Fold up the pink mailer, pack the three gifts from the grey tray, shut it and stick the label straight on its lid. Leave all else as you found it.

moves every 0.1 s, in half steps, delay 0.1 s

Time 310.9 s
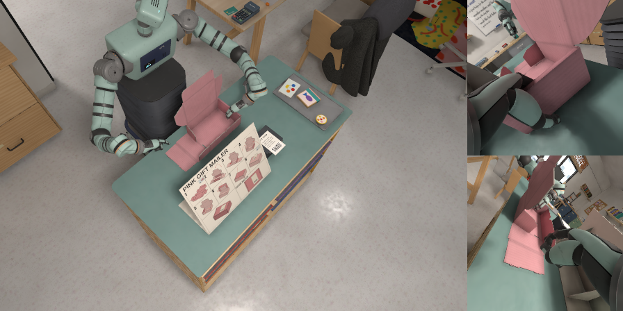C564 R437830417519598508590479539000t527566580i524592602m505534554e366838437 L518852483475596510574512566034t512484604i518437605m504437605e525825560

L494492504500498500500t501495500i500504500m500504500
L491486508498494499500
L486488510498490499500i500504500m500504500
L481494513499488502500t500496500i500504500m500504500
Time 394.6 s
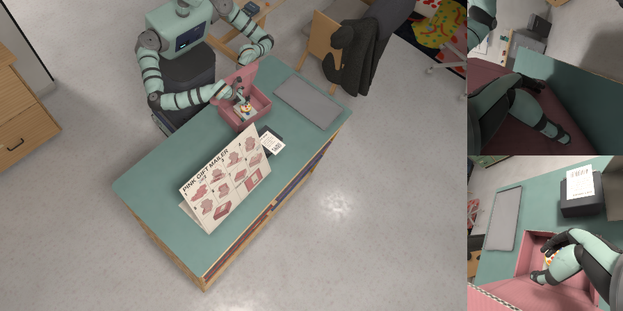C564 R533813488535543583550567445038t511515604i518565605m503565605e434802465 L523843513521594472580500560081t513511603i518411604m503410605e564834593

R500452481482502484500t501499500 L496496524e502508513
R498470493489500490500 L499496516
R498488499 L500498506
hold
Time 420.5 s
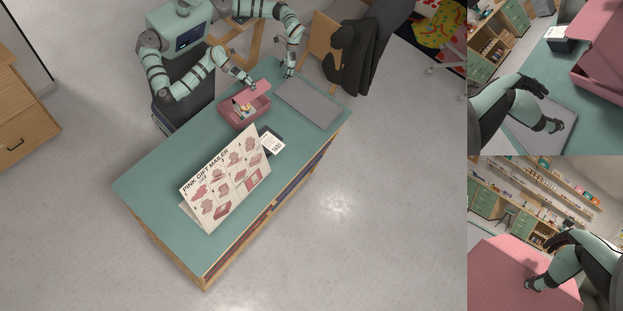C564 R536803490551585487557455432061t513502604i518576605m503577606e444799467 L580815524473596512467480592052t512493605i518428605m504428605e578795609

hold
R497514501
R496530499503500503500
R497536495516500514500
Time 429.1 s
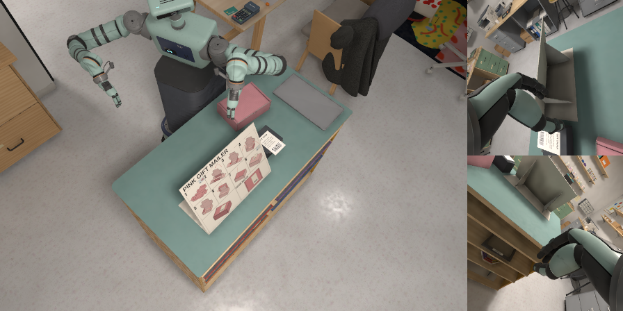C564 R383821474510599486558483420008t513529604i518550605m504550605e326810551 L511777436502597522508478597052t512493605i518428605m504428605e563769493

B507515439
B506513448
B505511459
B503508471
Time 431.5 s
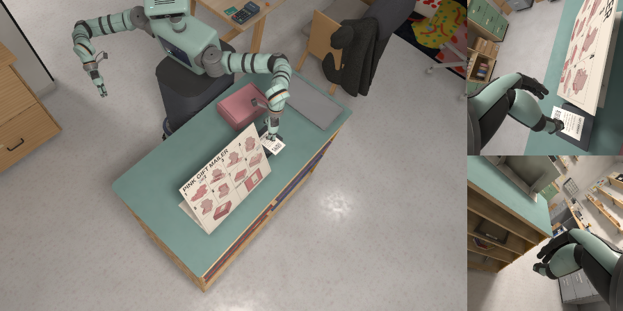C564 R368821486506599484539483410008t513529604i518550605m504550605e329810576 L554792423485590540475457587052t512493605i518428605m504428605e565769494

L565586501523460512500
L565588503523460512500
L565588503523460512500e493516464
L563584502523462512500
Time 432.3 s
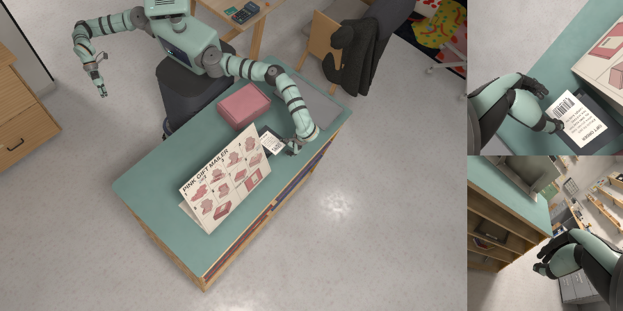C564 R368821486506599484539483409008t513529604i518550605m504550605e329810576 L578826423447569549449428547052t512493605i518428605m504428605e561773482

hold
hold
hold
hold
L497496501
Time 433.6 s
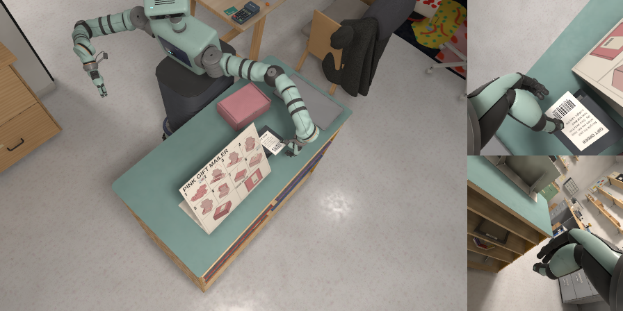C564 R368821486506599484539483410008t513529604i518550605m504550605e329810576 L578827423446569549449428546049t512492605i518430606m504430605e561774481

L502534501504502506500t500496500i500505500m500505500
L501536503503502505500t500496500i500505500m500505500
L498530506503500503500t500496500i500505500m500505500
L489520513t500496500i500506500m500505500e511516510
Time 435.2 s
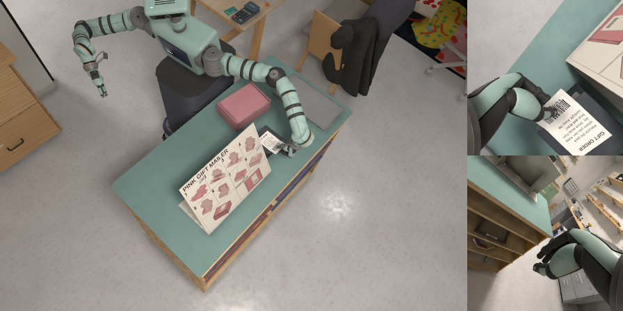C564 R368821486506599484539483410008t513529604i518550605m504550605e329810576 L574838427444564552453423543002t513472605i518457606m503456605e563778483

L499496504t501486495i499507497m500501499
L498484506498500499500t502482494i499507497m500503499
L497472508t502483495
L497462508496500499500t502483494i500503498
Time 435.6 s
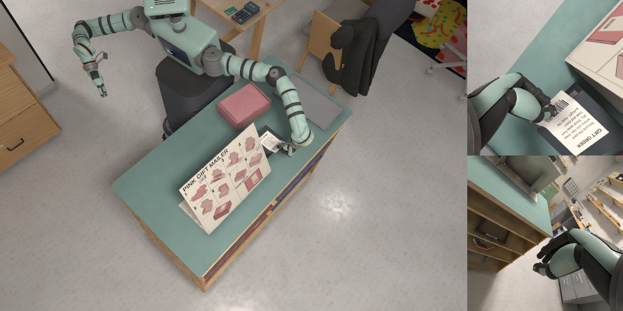C564 R367821486506599484539483409008t513529604i518550605m504550605e329810576 L573836427444564552452423543000t513470605i517461604m503458604e563778484

L496454507495500496500t502485494
L492446510492500491500
L492438512488500485500t502486495m501502499
L491424509483500482500e509488541
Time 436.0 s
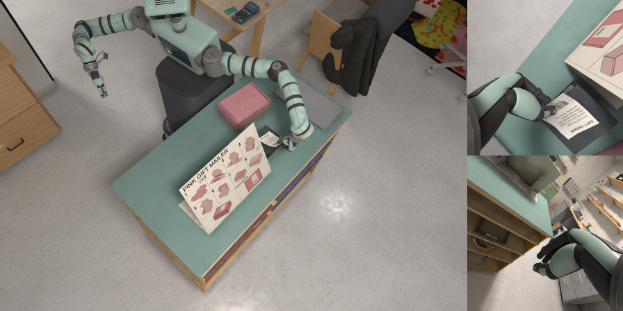C564 R368821486506599484539483410008t513529604i518550605m504550605e329810576 L572826428447570549448428547000t512468604i518461604m503457604e565775489

L493416508481500481500e507488536
L496424505482500484500e503486528
L499438504485500487500e501486517
L501464504492500491500e499492508
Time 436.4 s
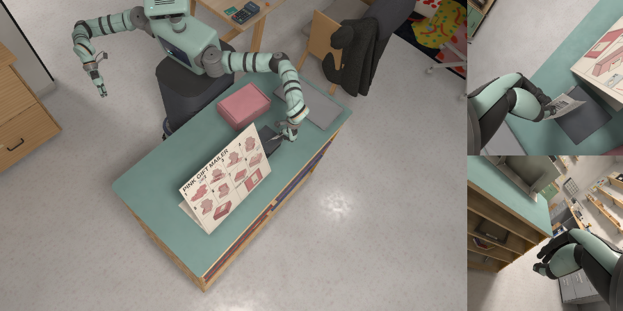C564 R367821486506599484539483410008t513529604i518550605m504550605e329810576 L571810429458582538439443556000t512468604i518461604m504458604e567772498

L499486504
Li499502499m500503498
hold
hold
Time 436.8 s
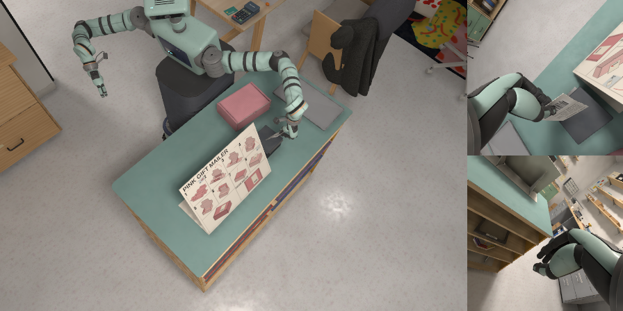C564 R368821486506599484539483409008t513529604i518550605m504550605e329810576 L571808429460584537438446557000t512468604i517461604m504458604e567771500

hold
hold
L501498504
hold
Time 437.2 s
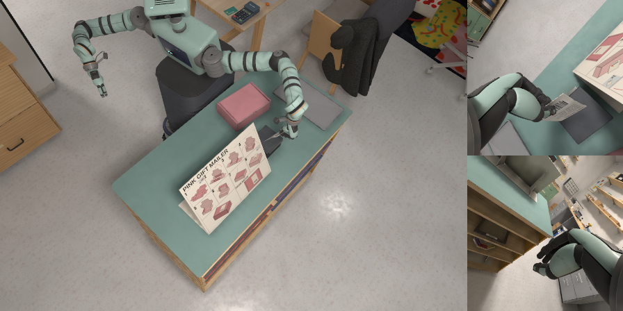C564 R368821486506599484539483410008t513529604i518550605m504550605e329810576 L571808429460584537438446557000t512468604i517461604m504458604e567771500

hold
hold
B500500502
B499498509
B498496520
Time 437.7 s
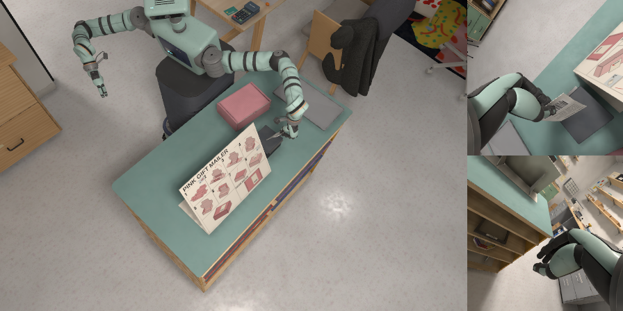C564 R368821486506599484539483410008t513529604i518550605m504550605e329810576 L572808430460584537438446556000t512468604i517461604m504458604e567771500

B497494531
B497491541
B496489550
Lt503486495i500502499m500504498 B495488558
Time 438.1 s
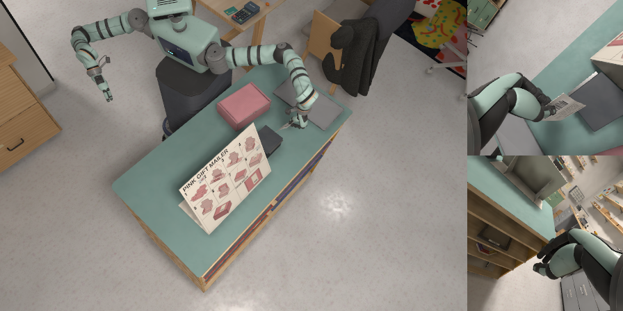C564 R376821479508599485549483414008t513529604i518550605m504550605e328810566 L585808445456584532432446549000t512468604i517461604m504458604e571771512

B494487565
B494486570
B494485574
B494484577
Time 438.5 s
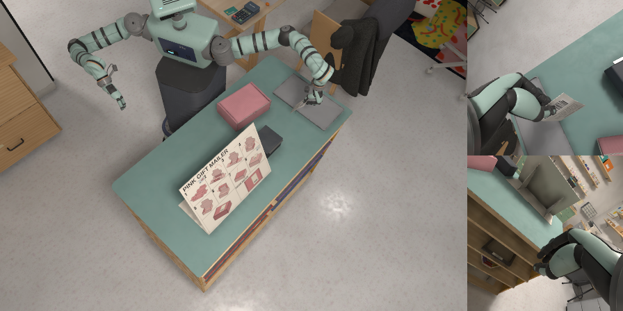C564 R393821468511599487565483426008t513529604i518550605m504550605e328810545 L605808477451584523424446535000t512468604i517461604m504458603e578771539

B494484579
B494484578
B494484576
B494485573
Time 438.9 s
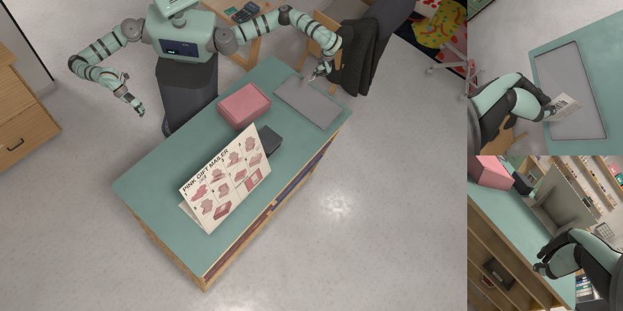C564 R415821460514599490581483444008t513529604i518550605m504550605e334810519 L619808519447584510418446515000t512468604i517461604m504458603e578771572

B495486568
L497496501 B495488562
B495489554
B496491546
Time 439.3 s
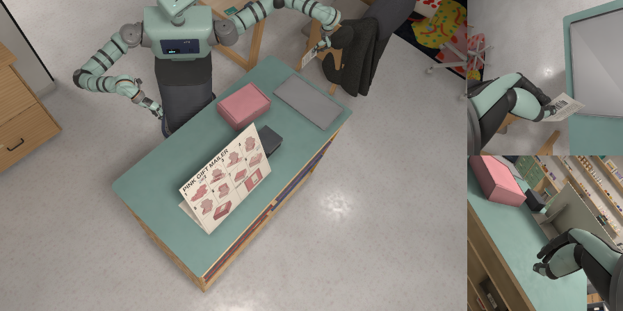C564 R435821457516599493591483461008t513529604i518550605m504550605e345810498 L622808556446584499416446499000t512468604i517461604m504458603e571771601

B497492537
B498494527
B499497516
hold
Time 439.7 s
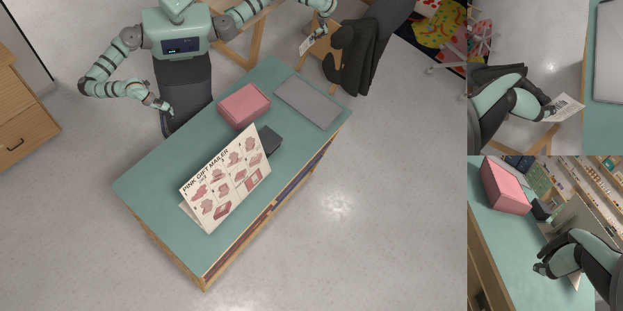C564 R445821457516599494594483471008t513529604i518550605m504550605e352810487 L621808575446584494417446490000t512468604i517461604m504458603e565771617

hold
hold
hold
hold
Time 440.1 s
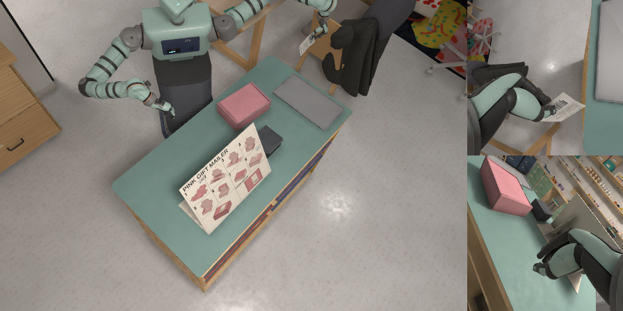C564 R446821457516599494594483471008t513529604i518550605m504550605e353810486 L622808575446584493417446490000t512468604i517461604m504458603e565771618

R518498510500494500500 L485496482500506500500
R546498522500488500500 L474496458500512500500
R573500533500482500500 L460496430500520500500
R596500541500478500500 L444496408500528500500e516498476
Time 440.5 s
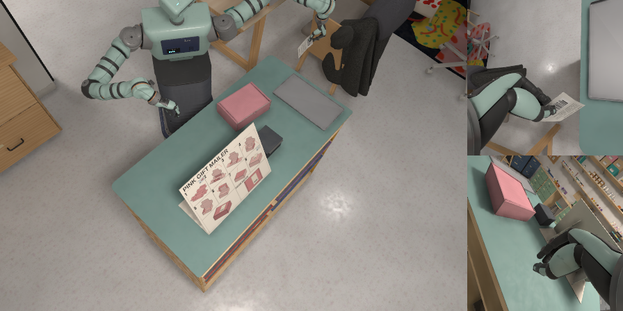C564 R453821460516599495596483477009t513529604i518550605m504550605e357811484 L618808569446584497416446495000t512468604i517460605m504458603e565770617

R607498546501474498500 L436496396500532500500e523502468
R608498549501472498500 L435496392498532499500t504486495e527500456
R607498551501472498500 L431496391497532501500e528498446
R609498551499474497500 L428496394499534502500e531500439
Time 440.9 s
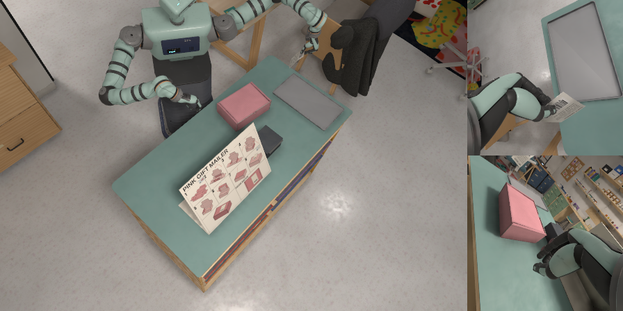C564 R477822470517599500599483496009t513529604i518550605m504550605e377812477 L605808546447584510417446515000t513468604i517460605m504458603e569770611

R608498549499474497500 L420496397499534502500e530502434
R602498547501474498500 L412496403497534501500e527502431
R582498540501480498500 L405496411498534499500e523504430
R556498529499486497500 L398496420498532499500
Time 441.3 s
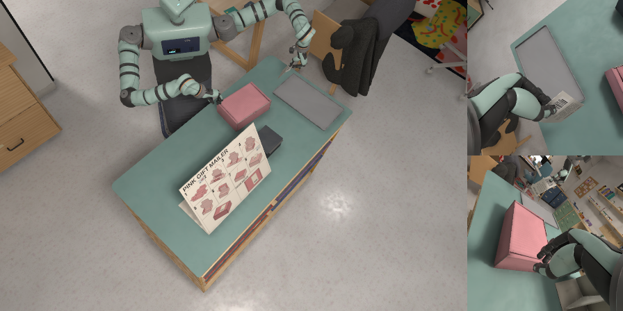C564 R500822481516599503597483515009t513529604i518550605m504550605e401811475 L588808524451584524424446536000t513468604i517460605m504458603e575770597

R525496515499492497500 L389496427499532502500
R505496504 L385496434499532502500
L384498438497532501500
L382498442497532501500
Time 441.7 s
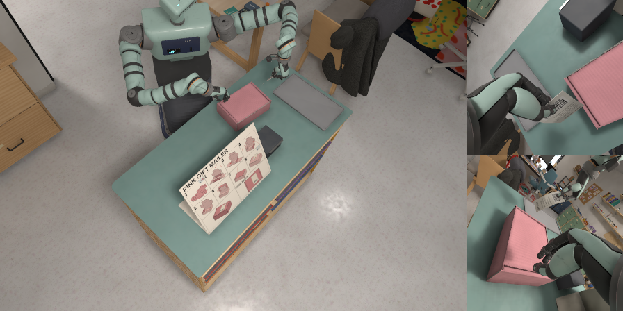C564 R505822483517599503596483520009t513529604i518550605m504550605e409811476 L564809509459584535435446553000t513468604i517460605m504458603e579771582

L384498444499532502500e494498399
L387502446499530502500e486498396
L406516454499526502500e486508411
L430536464499518502500
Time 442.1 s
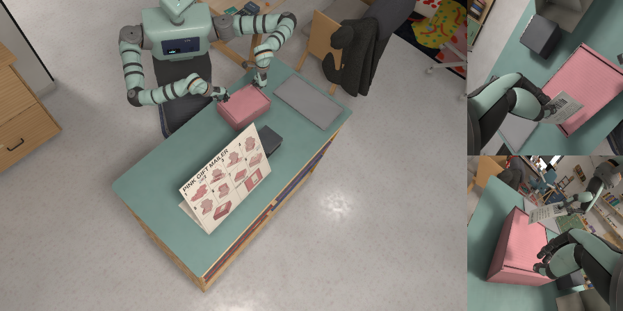C564 R506822483517598503596483520009t513529604i518550605m504550605e409811476 L541810497468584544449445567000t513468604i517460605m504458603e579771561

L463544479497510501500
L489540494
L499522502
L499506504t501488495i500506497m500502498
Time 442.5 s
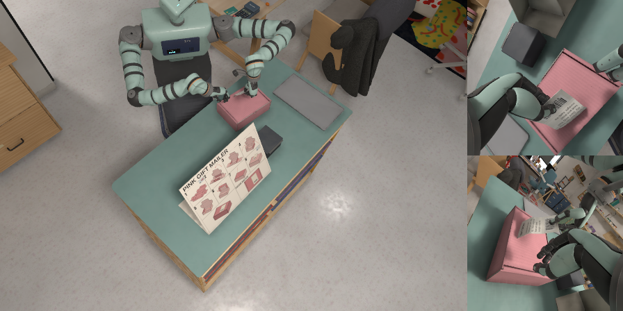C564 R506822483517598503596483520009t513529604i518550605m504550605e409811476 L534819493470584546454445570000t514466604i517458605m504458604e577775552

Lm500502499
hold
hold
Li499505498m500503498
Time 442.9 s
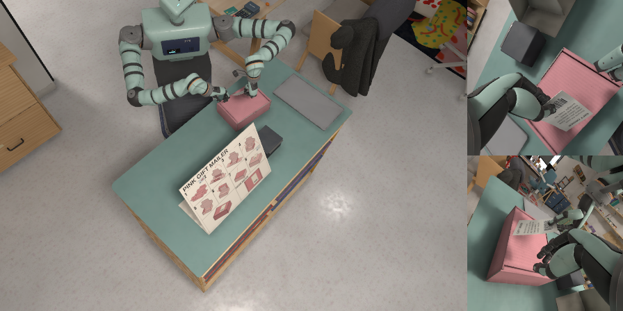C564 R505822483517598503596483520009t513529604i518550605m504550605e409811476 L534820493470584545454446570000t513467604i518459605m504457604e578775553

hold
L499496502
hold
hold
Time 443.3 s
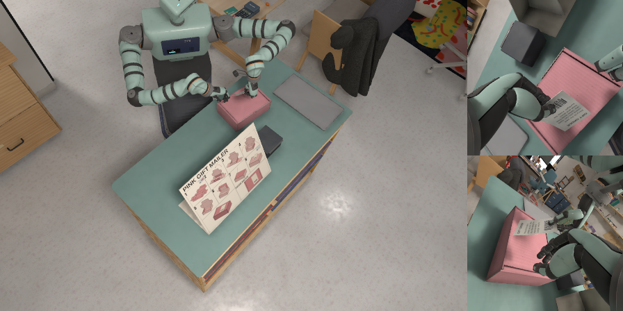C564 R505822483517598503596483520009t513529604i518550605m504550605e409811476 L534820493470584545454446570000t513467604i517459605m504457604e578775553

L497486501501494498500
L499478502501484498500
L500482500500474500500
L500492500500470500500
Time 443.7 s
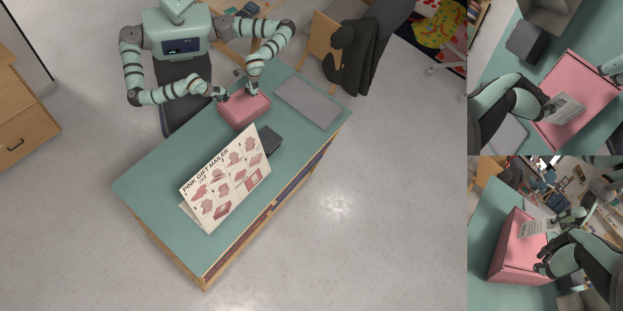C564 R505822483517598503596483520009t513529604i518550605m504550605e409811476 L535817493467584543448446566000t513467604i517459605m504457604e577774553

L499506502500480500500
L499518502
L497512501
Lt501489496m500504498
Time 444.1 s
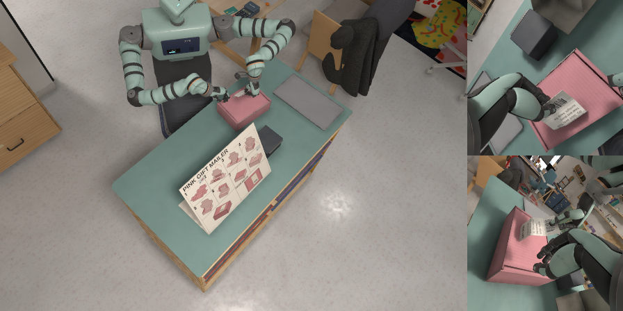C564 R506822483517598503596483520009t513529604i518550605m504550605e409811476 L535820492462584539441445559000t513467604i517459605m504457604e578774553

R497496503
hold
hold
hold
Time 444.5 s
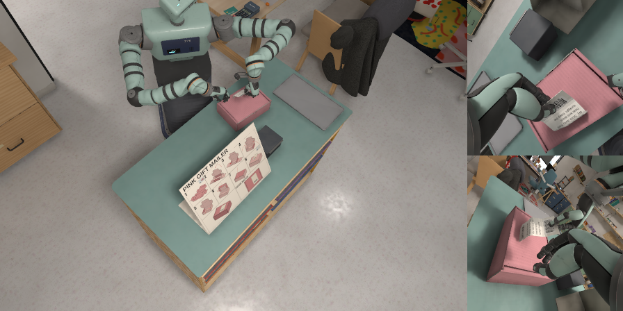C564 R505822483517598503596483520009t513529604i518550605m504550605e409811476 L535820492462584539441445559000t513467604i517459605m504457604e578774553

L499486502
L497474503
L494472506
L491476509
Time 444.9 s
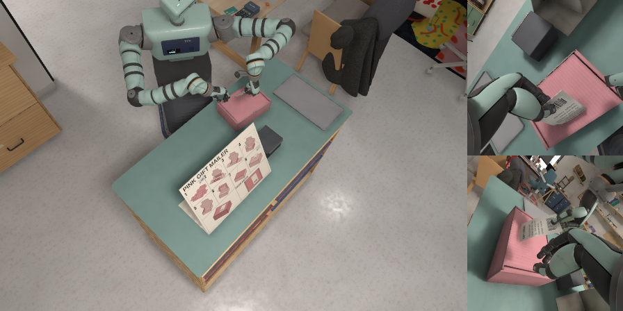C564 R506822483517598503596483520009t513529604i518550605m504550605e409811476 L534817493462584539441446559000t513467604i517459605m504457604e577773553

L489484513
L489492515
L491494509
hold
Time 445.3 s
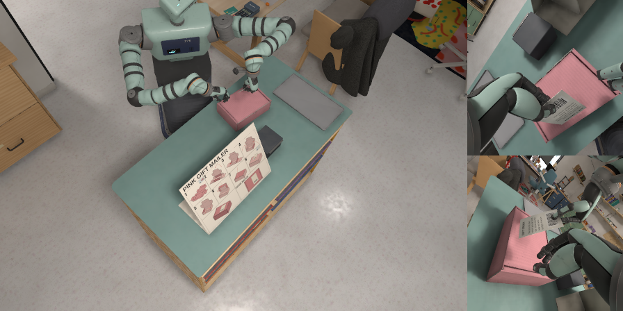C564 R505822483517598503596483520009t513529604i518550605m504550605e409811476 L533814495462584539441446559000t513467604i517459605m504457604e577772554

hold
hold
L499506502
L499514502
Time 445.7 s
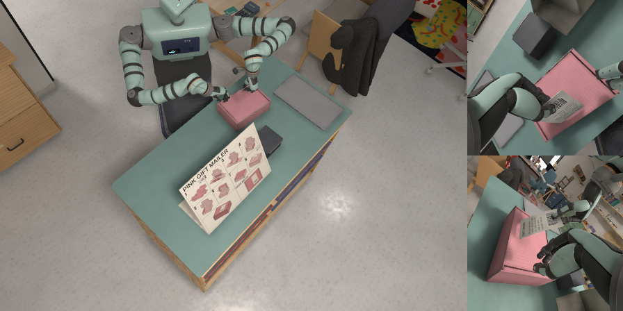C564 R505822483517598503596483520009t513529604i518550605m504550605e409811476 L532814495462584539441445559000t513467604i517459605m504457604e577772554

L503516499500502500500t500490496m500505497
L504516493
L508514488
L511514487
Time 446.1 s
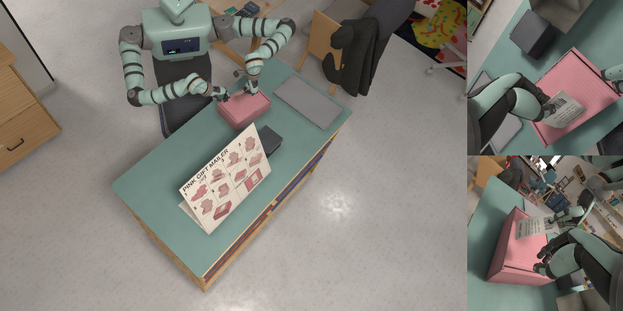C564 R505822483517598503596483520009t513529604i518550605m504550605e409811476 L534819494462584540441445560000t513467604i517459605m503458603e578773554

L508512488
L505510491
L501504496
hold
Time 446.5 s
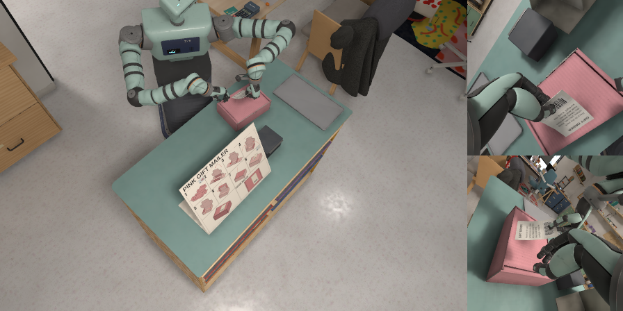C564 R505822483517598503596483520009t513529604i518550605m504550605e409811476 L536822491462584540441445560000t513467604i517459605m503458603e578775553

L497496501
hold
L500500500
L504512495
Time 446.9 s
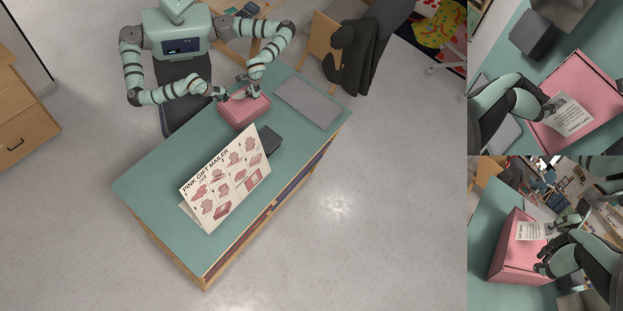C564 R505822483517598503596483520009t513529604i518550605m504550605e409811476 L536822491462584539441445560000t513467604i517459605m503458603e578775553

L510524489
L513532485
L513534485
L508532488
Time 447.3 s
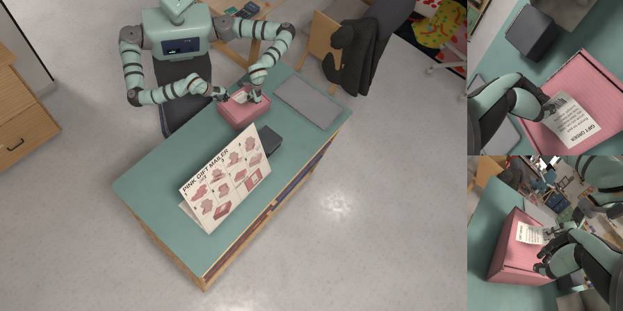C564 R505822483517598503596483520009t513529604i518550605m504550605e409811476 L539828488462584540441445560000t513467604i517459605m503458603e578778551

L504526493
L501512496
L500502500
hold
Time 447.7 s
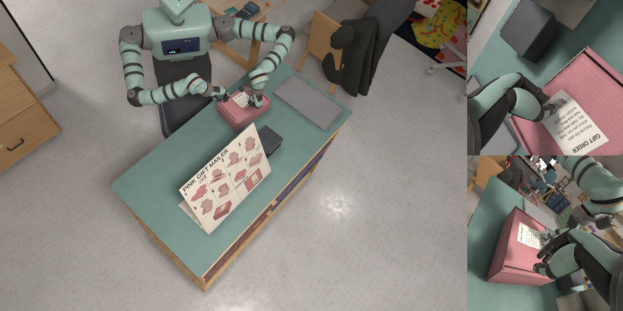C564 R505822483517598503596483520009t513529604i518550605m504550605e409811476 L540834486462584539441445560000t512467604i517459605m503458603e578781550

hold
R514508515
R534522530
R554534546
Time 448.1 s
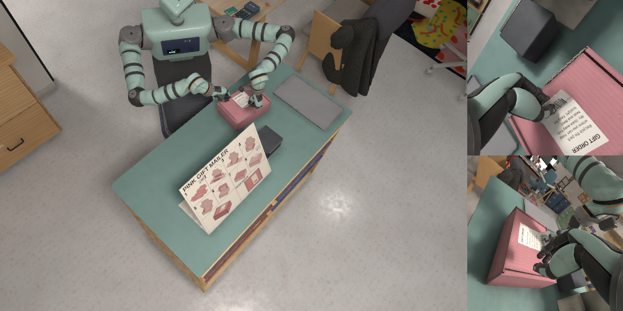C564 R508824485517598503596483520009t513529604i518550605m504550605e410811476 L540834486462584539441445560000t512467604i517459605m503458603e578781550

R568538554
R571530558
R566520554
R552514541
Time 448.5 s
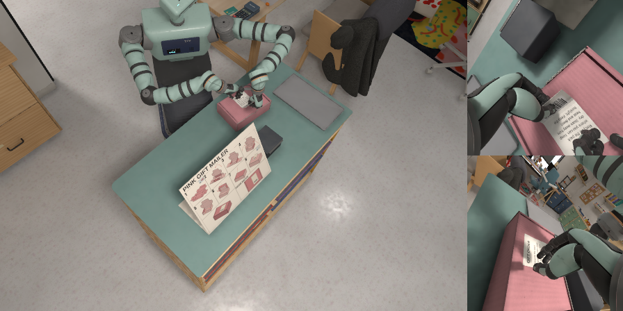C564 R523832496517599504596483520009t513529604i518550605m504550605e422814481 L540834486462584539441445560000t513467604i517459605m503458603e578781550

R534516526
R515518513
R503518505
hold
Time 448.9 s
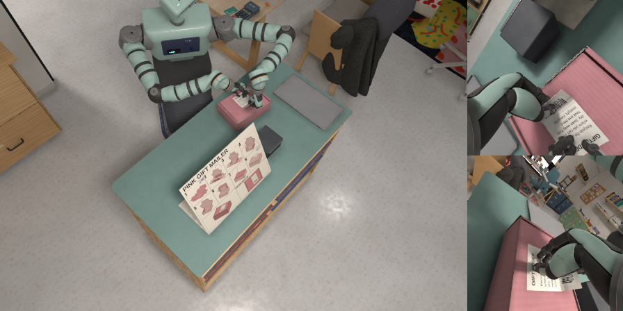C564 R529835501517598504596483520008t513529604i518550605m504550605e430816485 L540834486462584539441445560000t512467604i517459605m503458603e578781550

R499506502
R500494500
R503482497t501498501
R515480482t500499501
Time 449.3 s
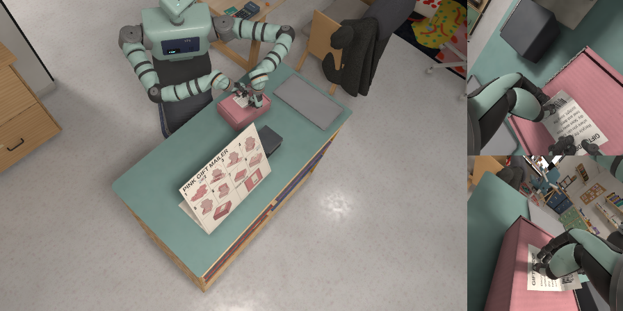C564 R529835501517599503596483520008t513529604i518550605m504550605e430816485 L540834486462584539441445560000t512467604i517459605m503458603e578781550

R523486470
R519498475
R511510487
R502514494
